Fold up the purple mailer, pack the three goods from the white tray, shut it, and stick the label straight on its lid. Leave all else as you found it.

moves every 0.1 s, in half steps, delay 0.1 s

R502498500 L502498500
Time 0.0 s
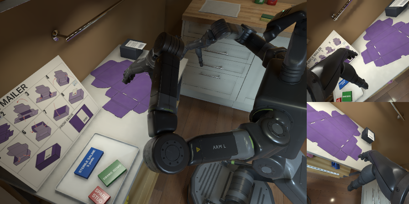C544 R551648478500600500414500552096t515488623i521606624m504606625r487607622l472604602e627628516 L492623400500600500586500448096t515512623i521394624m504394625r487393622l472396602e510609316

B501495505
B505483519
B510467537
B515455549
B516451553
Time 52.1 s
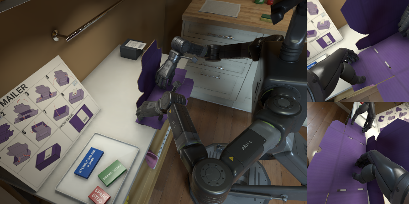C544 R520673458499600508435505424024t515527624i521565625m504568625r487568621l473570609e592655514 L501673403508597521592500462062t515492624i521415625m504414625r487414621l473412609e540624307

Ri501509502e527472489 Lm499501501e509470507
Re527472487 Lm499501501e509470507
Ri501509502e525470488 Le509472507
Ri501510502e525470488 Le509472507
R504520502e523470486 Le507472509
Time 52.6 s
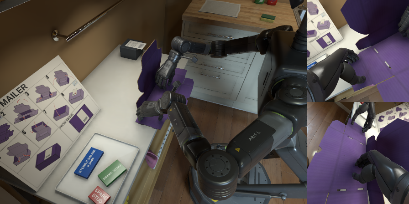C544 R520673458499600508435505424025t515527624i521565625m504568625r487568621l473570609e596648512 L501673403508597521593500462062t515492624i521415625m504414625r488414622l473412609e542617308

Re521470486 Le507472509
R504518502i501510502e519470486 L504514498r499500500e507472509
Ri501511502e519470486 Lm499501501e507474509
Re517474486 Le505476510
Ri501511502e513480489 Lr500500499e505482508
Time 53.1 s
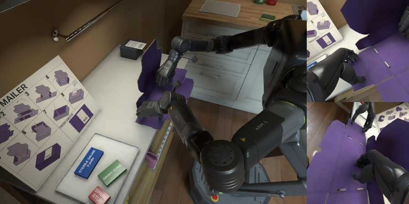C544 R520673458499600508435506424025t515527624i521566625m504568625r487568621l473570609e601638509 L501673403508597521592500462062t515492624i521415625m504414626r487414622l473412609e544609310

Re509486491 Le503486508
R504516500i501511502e507490493 L504512498e503490506
Ri501512502e505494493 Le502494504
hold
Lm500502501
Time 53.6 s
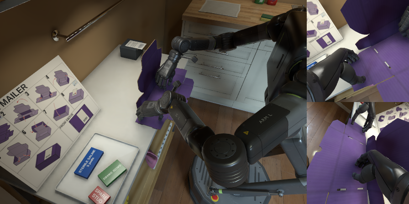C544 R520673458499600508435506424025t515527624i521566625m504568625r487568621l473570609e602635507 L501673403508597521593500462062t515492624i521415625m504414625r488414621l473412609e545606311

Ri500512502 Lr500500501
hold
Ri500513502
Ri501513502
L504508498t500496500i500504500m500504500r500503500l500504500
L504496498t500490500i500509500m500509500r500509500l500509500
Ri501514502 L504484498t500488500i500512500m500512500r500512500l500512500
L504476498500502498500t500489500i500512500m500512500r500512500l500511500
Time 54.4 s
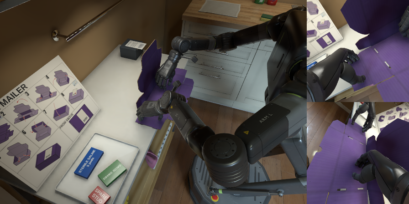C544 R520673458499600508435506424025t515527624i521566625m504568625r487568621l473570609e602635507 L502673403509597520593499462050t515486624i521421625m504419626r488420622l473419609e545605311

L504472502502506502500t500501500i500501500m500501500r500506500l500505500
L514480503503518506500t501489498i500506499m500503499r500505500l500504500
L527484505505534510500t500499500i500503500m500504500
Ri501515502 L543488508508546515500t500497500i500504500
L553488509510552521500t499500500i500499500m500501500
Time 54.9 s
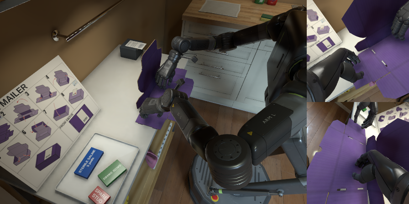C544 R520673458500600508435506424025t515527624i521566625m504568625r487568621l473570609e602635507 L505668403508597521586504449031t516476624i521431625m504429625r488430622l473429609e547603307

L561490512512552523500t501482496i500508498m500504499e521488470
L563494512514546525500t500499500i500501500m500502500
L566498514516536525500t500494499i500504500m500503499
Ri501516501 L570504513521524526500t499508502i500496501m500500501
L570506513523514526500
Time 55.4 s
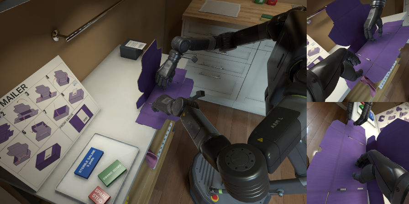C544 R520673458500600508435506424025t515527624i521566625m504568625r487568621l473570609e602635507 L520666407498595531558526423021t515469623i521435625m504432625r488431622l473429609e554605300

L571508511527510528500
Ri500515502 L565510512527506528500
L558512515527506526500m500500499e573578483
Ri500515503 L552512517527504526500
Ri501515503 L542516520527502526500
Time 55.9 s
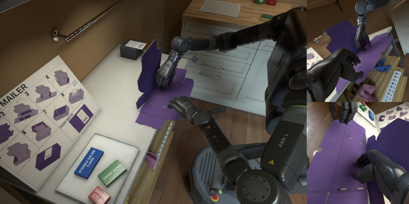C544 R520673458500600508435506424026t515527624i521568624m504568625r487568621l473570609e603635507 L535668411480584551544554428028t515475624i521431625m504432625r488431622l473429609e570623294

L534522523526500524500
L527528528528500523500
L522532524526498522500
L518540518526494520500e706622613
L514538517524492518500
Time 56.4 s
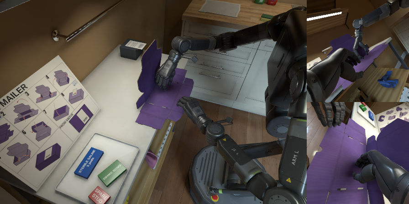C544 R520673458499600508435506424026t515527624i521567625m504568625r487568621l473570609e603635507 L542673417466565568531576443028t515475624i521431625m504432625r488431622l473429609e609652307

L508526525519494514500
L499512534513496509500
L476504544
Ri502514502 L462502548504500502500
L467500533502500500500
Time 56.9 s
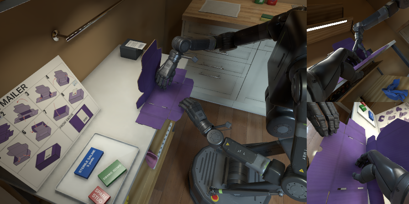C544 R520673458499600508435506424026t515527624i521568626m504568625r487568621l473570609e602635507 L543677423458554573526584453028t515475624i521431625m504432625r488431622l473429609e623661324

hold
hold
Ri501515502
hold
hold
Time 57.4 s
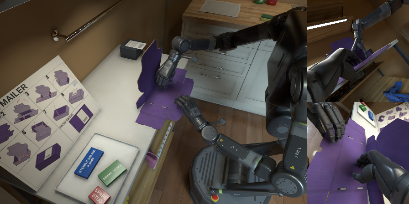C544 R520673458499600508435506424026t515527624i521568626m504568625r487568621l473570609e602635507 L539677428458553574526585454028t515475624i521431625m504432625r488431622l473429609e618663328

L496500500
L494502501
hold
Ri501514501 L494502501
hold
Ri500514501
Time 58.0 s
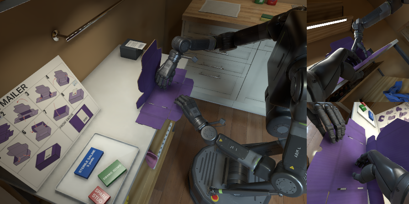C544 R520673458499600508435506424026t515527624i521568625m504568625r487568621l473570609e603635507 L538677428458553574526585454028t515475624i521431625m504432625r488431622l473429609e618663328

hold
L498492500498498498500
L498474502494494497500
L497456506487492493500
Ri501513502 L495446509483488490500
L491446507481484486500
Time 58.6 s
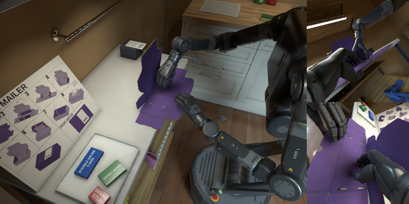C544 R520673458499600508435506424026t515527624i521568625m504568625r487568621l473570609e603635507 L538672428457558569530581450031t514477625i521431625m504432625r488431622l473429609e605658317

L479452508474482480500t501496499e315422452
L469464511465482473500t501493499e331430494
Ri502512503 L461470516463484467500t501490499e354442526
L458474520466488463500t501488499e378450544
L452478521474492462500t501486498e398454548
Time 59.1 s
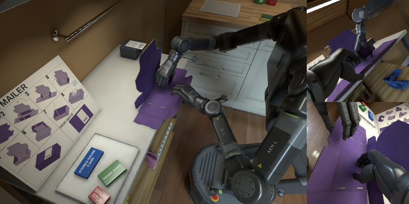C544 R520673458499600508435505424027t515527624i521569626m504568625r487568621l473570609e602635507 L533665430461578549550563440036t515482625i521431625m504432625r488431622l473429609e573646313

Ri502510501 L446484523478492462500t501485498e412456551
L442494524482494464500t501485497
Ri502509501 L442500524485494467500t501486497
L448506521489494471500t501487497
Ri501508501 L456508518492494477500t501488498
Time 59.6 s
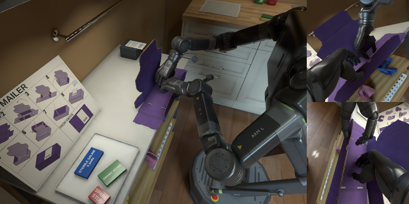C544 R520673458499600508435505424027t515527624i521570626m504568625r487568621l473570609e602635507 L523663433485594531568532434029t515476624i521431625m504432625r488431622l473429609e554636324

L463512516492494483500
Ri501507501 L471514513495494488500
L481510508497496494500
Ri502506501
Lt499493498
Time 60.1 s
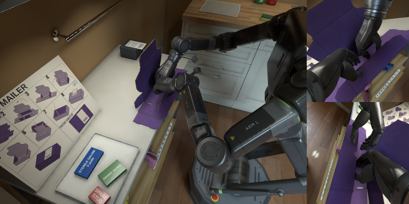C544 R520673458499600508435505424027t515527624i521569626m504568625r487568621l473570609e602635507 L517666436498597524574518435025t517472624i521431625m504432625r488431622l473429609e548633331

Ri502505501 Lt498493498
Lt498494499m500499500
L492500503500498498500t497501499i500494500m500494500r500495500l500494500
Ri501504501 L490496501497498494500t497509500i500489500m500488500r500489500l500489500
L490494499495498490500t497515500i500487500m500487500r500487500
Ri501503501 L494492499495498488500t497515500i500491500l500494500
L500494498497498488500t497512499l500495500
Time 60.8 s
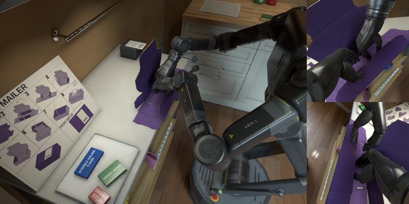C544 R520673458499600508435505424026t515527624i521569626m504568625r487568621l473570609e602635507 L516665436502597522575514435044t516481624i521421625m504421625r488421622l473419609e547632332

L504494498497498490500t497508499
Ri501503501 L506496497497498490500
L508496497499498490500t498501500
Ri501503501 L510496499499500490500
L510498499497502490500t499497500
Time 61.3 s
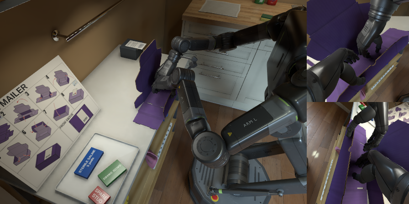C544 R519673458499600508435505424026t515527624i521568626m504568625r487568621l473570609e602635507 L518664435511597520577504437063t514495624i521417625m504417625r488417622l473414609e546630333

Ri501503501 L510500501497506492500t500496501
Ri501502501 L512502499497508492500t500495501
L516512496495512494500t501495501
L519528492494518497500t501495500
L517538492494522497500t501495500
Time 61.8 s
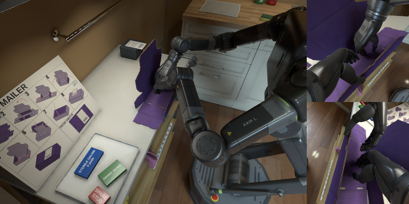C544 R519673458499600508435505424026t515527624i521568626m504568625r487568621l473570609e602635507 L521666434518597516573497432059t514492625i521417625m504417625r488417622l473414609e545630333

L513540493494520499500
L510534499494518501500
L508530503494514501500
L505518506496510500500
L506516503r500498500
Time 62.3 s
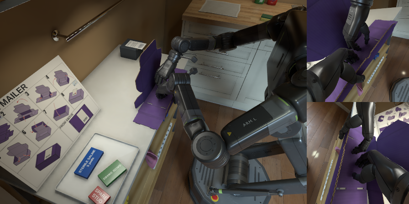C544 R519673458499600508435505424026t515527624i521568626m504568625r487568621l473570609e602635507 L523673433519598508562494422055t515488624i521417625m504418624r488418621l473414609e545630333

Lt501500500m500498501r500497500
Ri501502500 Lr500496501
Lt500501500m500497502
R508514501t500496500i501505500m500503500r500503500l500503500 Lm500496502r500495501
R508500501t500490500i501512500m500509500r500509500l500509500
R511486505t500486500i501519500m500514500r500513500l500511500 Lm501495502r500494501
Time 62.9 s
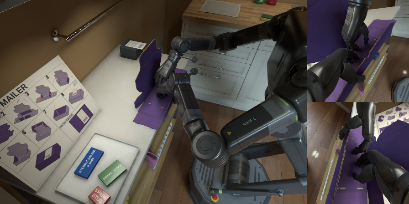C544 R520673458499600508435506424029t515525624i521569625m504569625r487570621l473572610e602635507 L523673433518598508562495421056t515489624i521417625m504419624r488418621l473414609e545630333

R515474511t500488500i501520500r500511500l500509500
R520468524t500493500i500509500l500506500 Lt500501500r499493501
R535474549496502498500i499498500 Lm501494502r499493501
R548482578492504497500i499494500 Lr499493501
R559490607485508491500 Lm500494502r499493501
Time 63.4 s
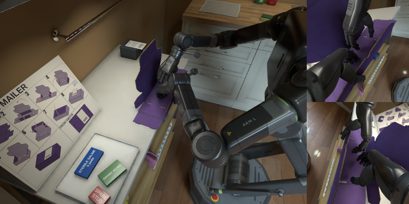C544 R525668464501600507435506424057t515511624i521586625m504582625r487583621l473584610e609633514 L523673433518598508562495421057t515490624i521417625m504418625r488418621l473414609e545630333

R558492621479512488500 Lt499500500r499493501
R549496614472518485500 Lm500494503
R531496595470524485500 Lm501493503r499492501
R509496575470534485500 Lr500493500
R490498563472542483500
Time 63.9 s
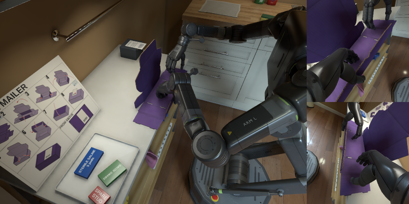C544 R537667488510599487425499434056t515511624i521583625m504582625r487583621l473584610e624631524 L523673434518598508562495421057t515490624i521417625m504418625r487415622l473414609e545630333

R473498557472550483500
R465500554474554484500 Lm501492502r500499500
R459500552475556486500 Lt500499500m501491502
R452500549475556488500 Lr500502500
R444502542473556493500 Lm501490502r500503500
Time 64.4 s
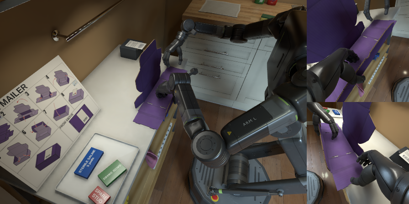C544 R530666501511591460404499471056t515511624i521583625m504582625r487583621l473584610e623631524 L523673434518598509562495421057t515490624i521417625m504419625r487411622l473414609e545630333

R435502538476558496500 Lr500504500
R429506533476558500500 Lm501489502r500504500
R422506528474558502500e476510482 Lr500504500
R421510518474554504500 Lm501488502
R426510507476548506500 Lr500503500
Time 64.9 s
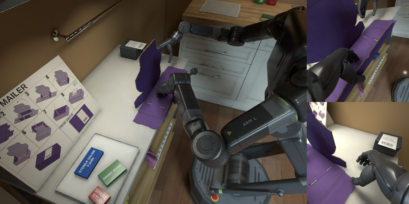C544 R512667508489579440402500519056t515511624i521583625m504582625r487583621l473584610e618633520 L523673434518598508562495421057t515490624i521417625m504418625r487415622l473414609e545630333

R441508488481534508500 Lm501488502
R459506470483520508500 Lm501487502
R473504448486508505500
R480504440488502505500
R488502455 Lm501486502
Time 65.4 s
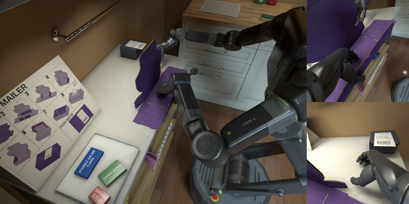C544 R500668502472568433408500539056t515511624i521583625m504582625r487583621l473584610e613638513 L523673434518598508562495421057t515490624i521417625m504418625r488416622l473414609e545630333

R494502480
Lm500486502
hold
hold
R500498500
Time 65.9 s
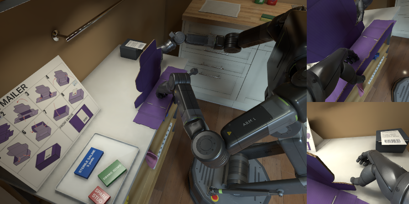C544 R499668498471567431408500538056t515511624i521583625m504582625r487583621l473584610e613639512 L523673434518598508562495421057t515490624i521417625m504417625r487417622l473414609e545630333

R506498499 Lm500486502
R531496493
R557494488
R566494480
R558496474498498500500
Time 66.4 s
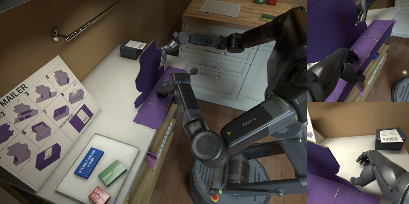C544 R508667495471567432408500539056t515512624i521583625m504582625r487583621l473584610e622641515 L523673434518598508561495421058t515490624i521417625m504417625r487417622l473414609e545630333

R543498466492498503500 Lr500499500
R530498461488500505500 Lm501486502
R518498456484500506500
R506496453482500506500t500498500
R494496456482500506500
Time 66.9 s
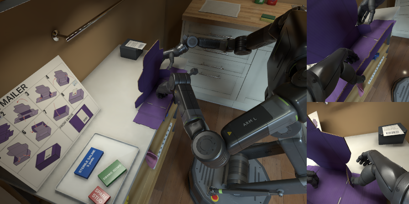C544 R515667487469561427408500538055t514513624i521583625m504582625r487583621l473584610e630644515 L523673433518598508562495421058t515490624i521417625m504416625r487416621l473414609e545630333

R484494463483500508500t501498500
R477496472485500508500
R476496480486500505500
R483498488490500503500t502499500 Lt500499501m501486503
hold
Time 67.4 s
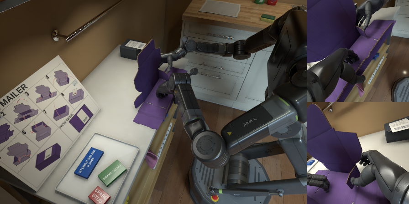C544 R510665479467549419408500538057t514510624i521583625m504582625r487583621l473584610e627648509 L523673433518598508562495421058t515490625i521417625m504416625r488416621l473414609e545630333

R498500500
Lt500499500
Rt501501500 Lt500501499i500502500m500494501r500502500l500502500
Lt500494499i500505500m500501500r500506500l500506500
Lt501488499i500508500m500504500
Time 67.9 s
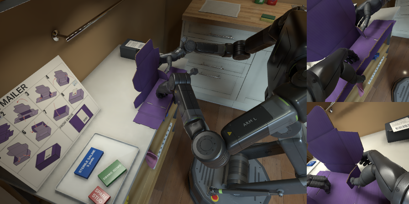C544 R510665479466548419408500538057t515510624i521583625m504582625r487583621l473584610e627648509 L523673434518598509562495421056t515489624i521419625m504417625r488418621l473417609e545630333

R498502502 Lt500490499i500505500m500503500
Rt500502501 Lt500493499i500505499m500506500r500506500l500504500
Lt500496500i500503500r500509500l500506500
Lt500498500
Lt500499500i500500501m500503501
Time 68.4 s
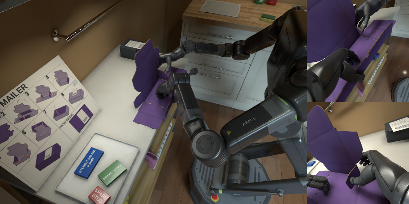C544 R510665479467548419408500538056t516511625i521583625m504582625r487583621l473584610e627648509 L523673434518598508561495421044t515483624i521426625m504422624r488424621l473425609e545630334

Rt500499500i500499500r500499500l500501500 Lt500501500i500498500
R498498498t499503499i500495500m500495500r500495500l500497500 Lm500501501
R492496497 Lt500501500
R489496495498500500500i500495500m500495500r500495500
R489496493t500505500i500495500m500495500r500495500l500497500
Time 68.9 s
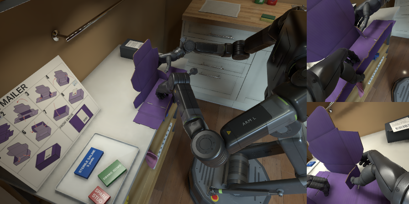C544 R509665479467548419408500538051t515512624i521578625m504578625r487578621l473582610e626648509 L523673434519598508561495421046t516485624i521425625m504422624r488428621l473426609e545630334

R491496493498500502500m500495500r500495500
R493496493t500505500i500496500m500495500r500495500l500497500 Lt500501500
R495498492t501505500i500496500m500495500r500495500l500497500
R497500492t501505500i500496500m500495500r500495500
R499502492t501500500i500496500m500495500r500495500l500497500
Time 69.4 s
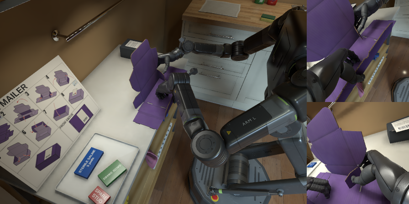C544 R507665478466547418407500538038t514517625i521571625m504570625r487570621l473577610e624648508 L523673434519598508561495421048t516486624i521425625m504422624r488428621l473426609e545630334

R499502492i500496500m500495500r500495500l499497500 Li500499500
R501502492i500496500m500495500r500495500l499497500
Ri500496500m500495500r500495500l500497500
R499500494i500496500m500495500r500495500l500496500
R499500494i500496500m500495500r500495500l500496500
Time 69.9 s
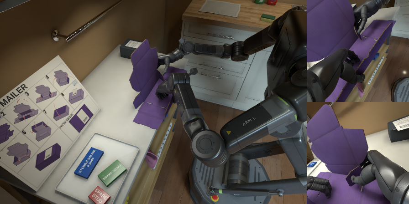C544 R507665476466547418408500538033t515516624i521565625m504563625r487563621l472573610e624649507 L523673434519598508561495421048t516486624i521424625m504422624r488428621l473426609e545630334

R499500494i500496500m500495500r500495500l500495500
R501498494i500496500m500495500r500495500l500495500
Ri500495500m500495500r500495500l500495500
R501498494t500504500i500501500m500499500l500494500
Rt501512499i500498499m500499499l500490500
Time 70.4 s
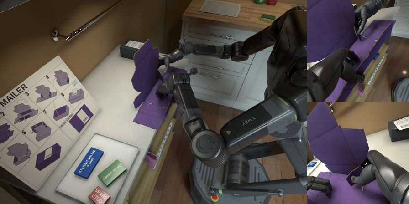C544 R507666475466547418408500538027t514515624i521560625m504556626r487554622l472564610e624649507 L523673434519598508561495421048t516486624i521424625m504422624r488428621l473426609e545630334

Rt502520497i500495498m500497498
R502498496t502522495i500490497m501494497
Rt501515496i499490496m501493496
Rt500511497i499488496m501490496r500496500l500495500
Rt500504500i499493499m500492498
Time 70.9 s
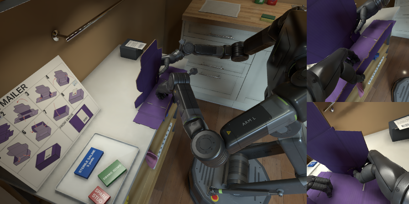C544 R507666475466547418408500538003t516535621i521553623m505552623r487554622l472556610e625649507 L523673434519598508561495421048t516486624i521424625m504422624r488428621l473426609e545630334

Rt500503500i500495500r500496500l500495499
Rt500506499i500495499m500493498r500496500l500496499
Rt500508498i500494498m500492497
Rt500510498i500493498m501492497r501497499
R502500498t500506499i500496499m501495498r501498499
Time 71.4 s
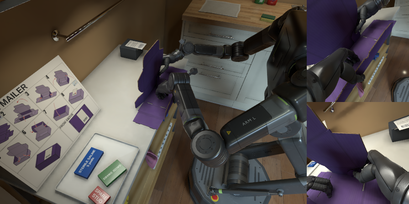C544 R507665475466547418408499538002t515533623i521550624m503549624r487549622l472549609e625649507 L523673434519598508561495421048t516486624i521424625m504422624r488428621l473426609e545630334

R504500498t500501500i500500499m500500499r500501500l500501500
R506500499t500500499i500502500m500502500l500502500
R508500501t500499499i500503500m500502499r500502500l500503500
R511498505t500498499i500503500m500502499r500502500l500503500
R513498509t500498500i500503500m500502500r500503500l500503500
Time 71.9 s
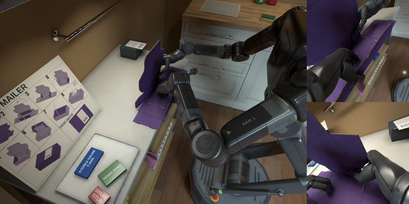C544 R509666475466547418407500538008t515530623i521553624m504553625r487552623l472552609e626649507 L523673434519598509561495421048t516486624i521424625m504422624r488428621l473426609e545630334

R515498513t500493501i500512501m500511500r500510499l500510500
R515498515t500485501i500520500m500522500r500518499l500520500e513492515
R514496517t500478501i500523501m500525499r501524498l500525500
R514496517t500486500i500514500m500516500r501515499l500517500
R513496515t500495500m500505500r500509500l500509500
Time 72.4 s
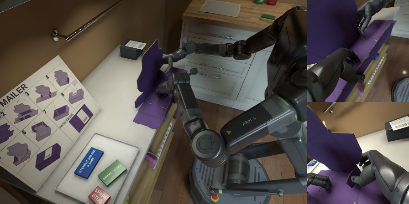C544 R512665479466547418408500538053t515509624i521578625m504579624r488576621l472578609e629648510 L523673434519598508561495421048t516486624i521424625m504423624r488428621l473426609e545630334

R516498517t500501500i500501500m500500501l500503500
R514498519t500503501
R510498525t500504500
R509498531t500505500
R514498539504498498500
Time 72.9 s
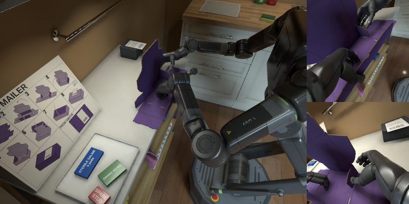C544 R515665484466547418408500538051t515513624i521579625m504579625r487579622l472580609e632647512 L523673434519598508561495421048t516486624i521424625m504422624r488428621l473426609e545630334

R526500540512490497500
R546500536525474494500
R565502528537464490500
R578504517547460489500
R587504506551464489500
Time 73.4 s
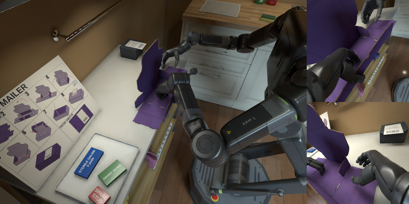C544 R525666492482562424402499522048t515515624i521579625m504579625r487579622l472580609e635642518 L523673434519598508561495421048t516486624i521424625m504423624r488428621l473426609e545630334

R596502493551476489500
R603502480547492491500
R609504465542502494500
R607504447530506497500
R599502424516508498500
